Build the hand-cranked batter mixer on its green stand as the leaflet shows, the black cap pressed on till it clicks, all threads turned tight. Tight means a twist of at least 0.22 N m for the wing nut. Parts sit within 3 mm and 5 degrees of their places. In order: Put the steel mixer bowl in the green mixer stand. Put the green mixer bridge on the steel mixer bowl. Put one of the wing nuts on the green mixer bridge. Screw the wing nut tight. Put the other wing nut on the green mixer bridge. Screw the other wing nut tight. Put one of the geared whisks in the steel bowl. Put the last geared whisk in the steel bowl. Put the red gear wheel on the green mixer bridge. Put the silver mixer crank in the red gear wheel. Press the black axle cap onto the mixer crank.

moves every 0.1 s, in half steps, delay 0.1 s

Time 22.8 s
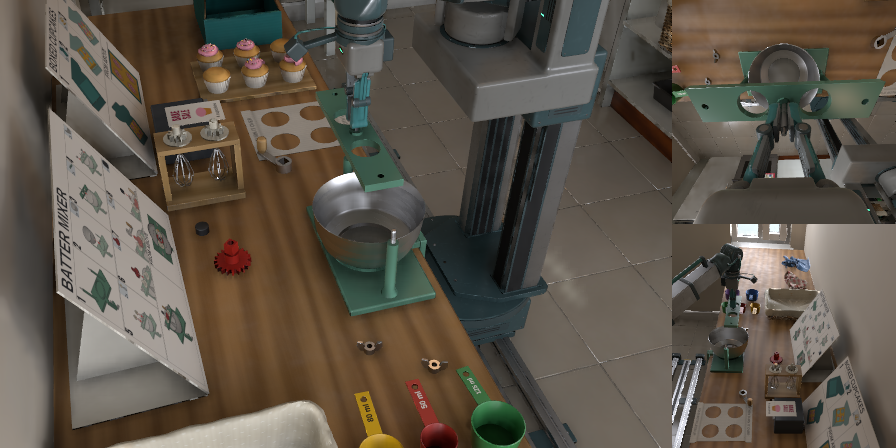C541 R509654485500600500472500596009e520605506

R501612502
R500586500
R500552500
hold
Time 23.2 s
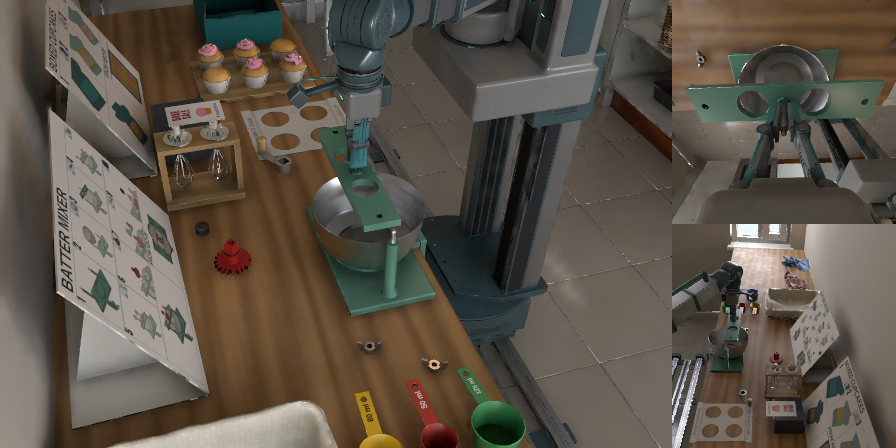C541 R509669485500600500472500596009e520617507

hold
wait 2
R501498502
R505498502
R509498504
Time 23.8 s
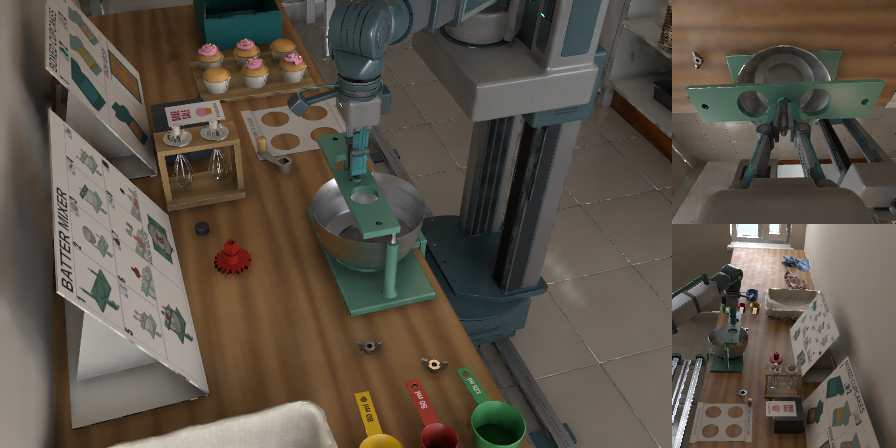C541 R509671485500600500472500596009e520620507

R513498502
R514498504
R515498503
R515496503
